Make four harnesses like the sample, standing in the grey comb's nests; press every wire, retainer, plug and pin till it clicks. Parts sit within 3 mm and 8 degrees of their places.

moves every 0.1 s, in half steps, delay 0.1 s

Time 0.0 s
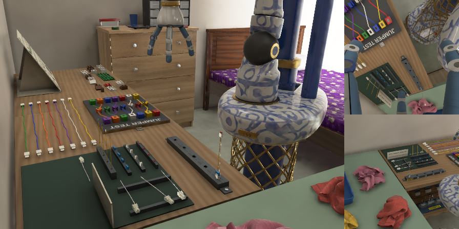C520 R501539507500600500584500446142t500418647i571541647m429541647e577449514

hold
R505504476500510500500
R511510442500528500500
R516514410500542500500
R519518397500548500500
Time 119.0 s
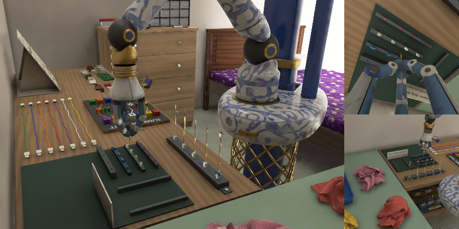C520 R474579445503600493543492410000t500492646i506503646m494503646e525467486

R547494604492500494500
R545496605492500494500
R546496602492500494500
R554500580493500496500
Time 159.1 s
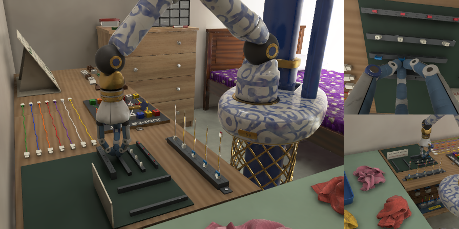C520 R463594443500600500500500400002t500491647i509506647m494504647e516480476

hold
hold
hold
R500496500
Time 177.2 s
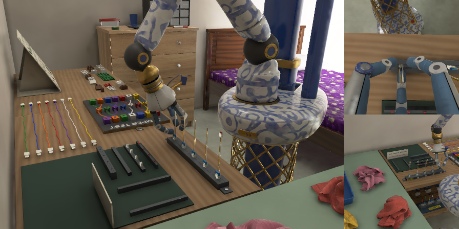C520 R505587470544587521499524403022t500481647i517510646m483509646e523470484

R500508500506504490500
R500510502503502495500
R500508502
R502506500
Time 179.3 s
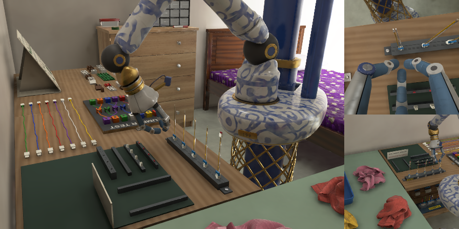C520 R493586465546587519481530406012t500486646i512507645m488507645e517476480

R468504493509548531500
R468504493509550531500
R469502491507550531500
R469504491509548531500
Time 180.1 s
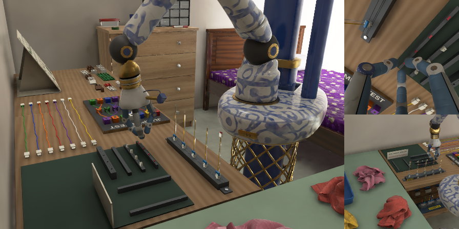C520 R479589461513599510415517449016t500484646i514508647m487508646e525471475

R469504491509548531500
R469506491509548529500
R475514491508540525500
R482526492505530519500
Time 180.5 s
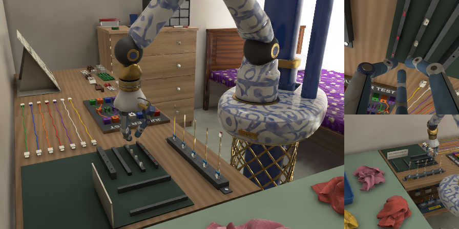C520 R471590460496599515401499483016t500484646i514508647m487508646e530472467

R489522496503516512500
R496510499501506506500
hold
hold
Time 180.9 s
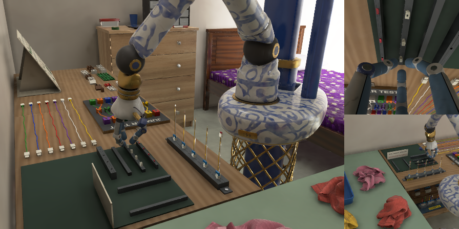C520 R468593459489598519401490497016t500484646i514508647m487508646e531475462

hold
hold
hold
hold
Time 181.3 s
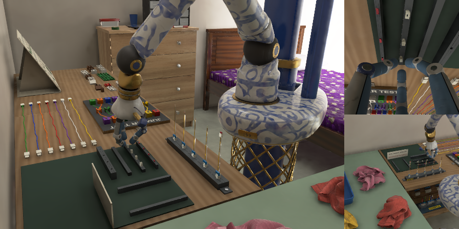C520 R468593459489598519401489497016t500484646i514508647m487508646e531475462

R500510500500498500500
R502520501500496500500
R502518501
hold
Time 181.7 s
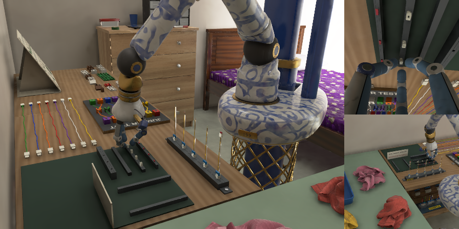C520 R469596459489598519401489496016t500484646i514508647m487508646e530476461

hold
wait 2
R498496500
R498494500
R498498500
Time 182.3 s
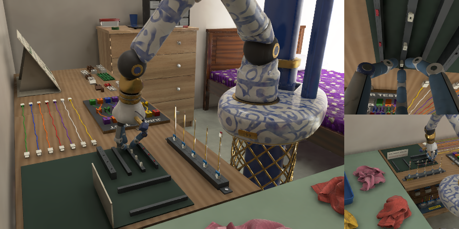C520 R469596459489598519401489495016t500484646i514508647m487508646e530476461

R498502500
hold
hold
hold
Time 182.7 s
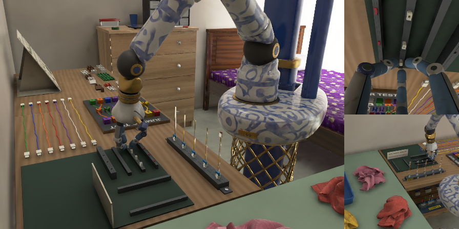C520 R468596459489598519401489495016t500484646i514508647m487508646e530476461

R502498500
hold
R502500500
R500502500
R500502500
hold
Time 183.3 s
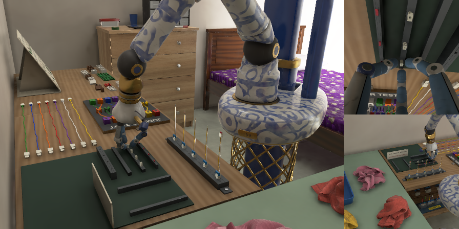C520 R469596459489598519401489495016t500484646i514508647m487508646e530476461

hold
Rt500505500i495497500m503498500
hold
Rt500505500m504498500
Rt500505500i495497499m504498500
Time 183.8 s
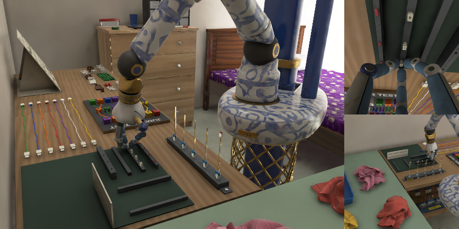C520 R469596459489598519401489495009t500488647i510506647m489507646e530476461

Rt500505500i495497499m504498500
Rt500499500i499499499m504498500
Rt500499499i500499499m504497500
Rm504497500
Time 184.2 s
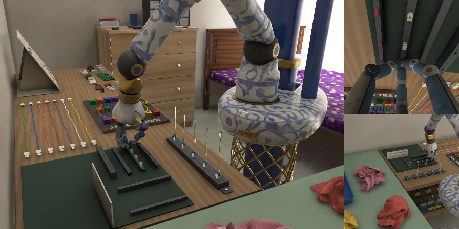C520 R469596459489598519401489495004t500489647i508506647m493504646e530476461

Rt500505498i496496498m502499498
Rt500507498i494496497m503498497
Ri493496497
Rt500504499
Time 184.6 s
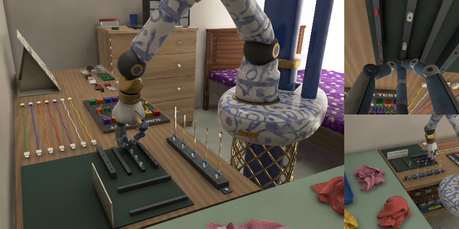C520 R469596459489598519401489495001t500491646i508506647m495503645e530476461

Ri495495497
Rt500504498
R500498500
R500492500
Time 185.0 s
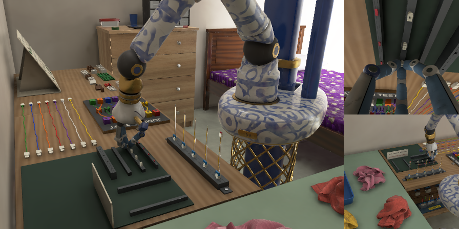C520 R469596459489598519401489495000t500491647i507507647m495503645e530476461

R500486500
R500484500i495494497m501500499
R500488500
hold
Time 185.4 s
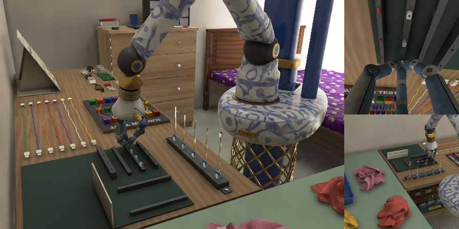C520 R469594459489598519401489495000t500491647i507506647m495503645e531475462

hold
hold
R520478487498500499500
R541458474495500497500
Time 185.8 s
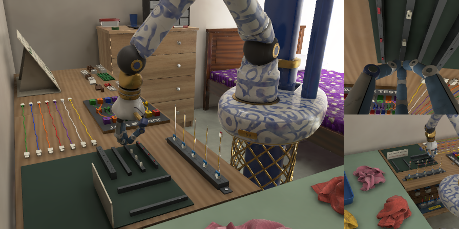C520 R469593459489598519401489495000t500491647i507506647m495503645e531475462

R563448461492502494500
R572452455490502492500
R577454451489502490500
R581454450489502490500
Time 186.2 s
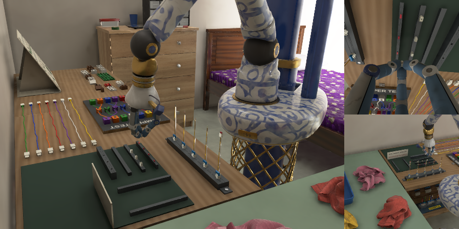C520 R482583450492599513400493497000t500491647i507506647m495503645e540467465

R580454448489502490500
R578454449489502490500
R579454451489504490500
R579454451489504490500
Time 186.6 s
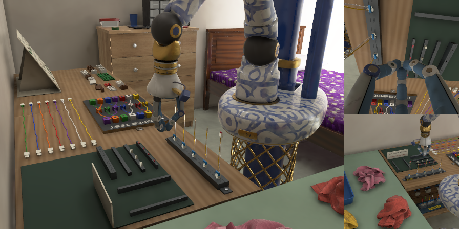C520 R499573439498600505400499498000t500491647i507506647m495503645e550460471

R577458453489502490500
R576464458489502490500
R566482474492502494500
R554500494
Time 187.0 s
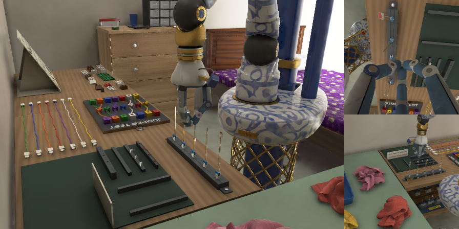C520 R515565430504600498400504500000t500491647i507506647m495503645e558455477

R531508501
R511504502500500498500t500505498i495493496m501499500
hold
hold
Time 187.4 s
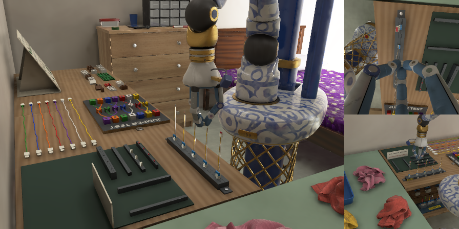C520 R520566430505600497400505501000t500491647i507506647m495503645e560454479

R505500503
R511500504
R514498505
R514498507
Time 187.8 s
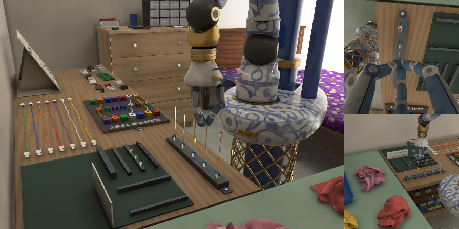C520 R522566430505600497400505501000t500490647i507506647m495503645e561454480

hold
R502500501
R500506500
R500508500
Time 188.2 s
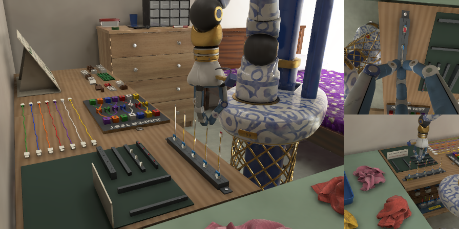C520 R523566431505600497400505501000t500490647i507506647m495503645e562453481

R500506500
hold
hold
hold
R500502500502500501500
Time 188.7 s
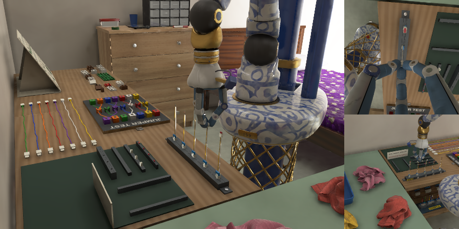C520 R523567431505600497400505501000t500490647i507506647m495503645e561454480

R500504500505500503500
R501506498507500504500
R501504498507500504500
hold
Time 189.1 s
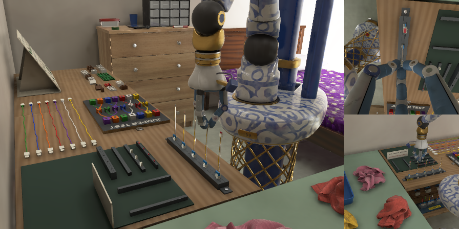C520 R523568431503600501400503501000t500491647i507506646m495503645e562454479

R500502500
hold
hold
R500502500507498503500
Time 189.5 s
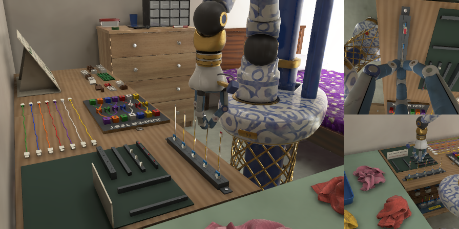C520 R523568431502600502400502501000t500491647i506506646m495503645e562454478

R501502498514498505500
R503502495518500508500
R501502498516500509500
R502502500510500506500
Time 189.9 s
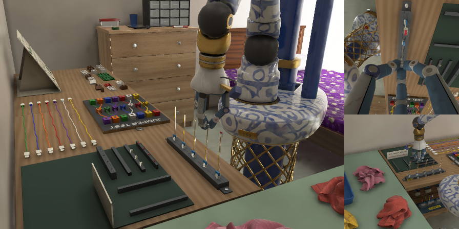C520 R523568430498599511400498500000t500491647i506506646m495503645e562455475

hold
hold
Ri497494497
R498502500502500500500
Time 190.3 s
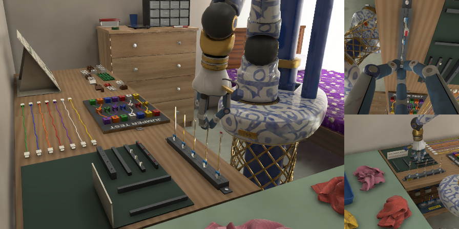C520 R524568431496599514400496500000t500491647i506506646m495503646e563456473

R500504498507500503500
R501504498514500505500
R503504497516500507500
R501504498514500507500
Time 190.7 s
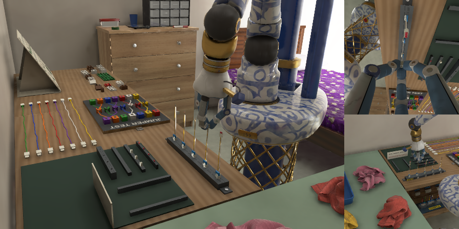C520 R524568430494598520400494500000t500491647i507506646m495503646e563457471

R500502498510500506500
R500502500
hold
hold
